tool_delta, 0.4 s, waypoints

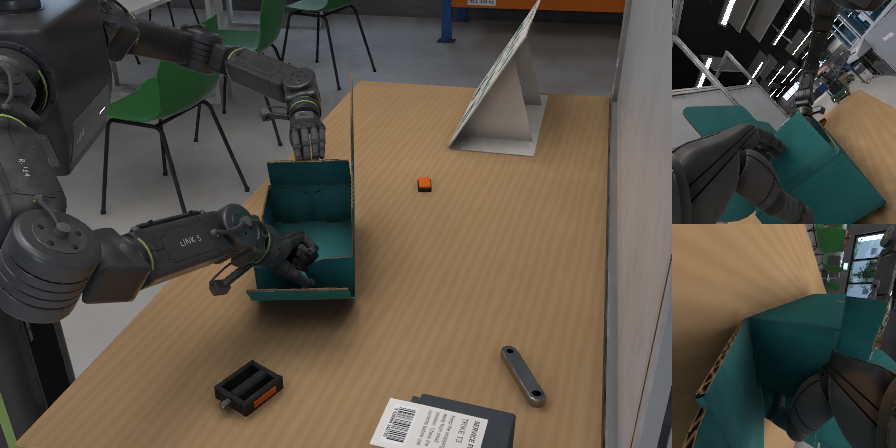R -54 633 972, 74 67 -6, -2 11 99, 0, tips 18 31 90, 16 42 92, 6 38 52, -9 36 47, -18 35 42. L -83 549 1221, 5 82 -57, -7 58 81, 71, tips 13 3 105, 17 -80 106, 3 -82 105, -11 -83 102, -23 -82 89. Base. Camera 664, -2 48 88, 100 4 0

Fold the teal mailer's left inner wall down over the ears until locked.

R502499504500501500500t503519486i503488492m500500501r500500500l501499501 L502494554500502503501t500500500i500498499m500500500r500500500l500500500 B500500500
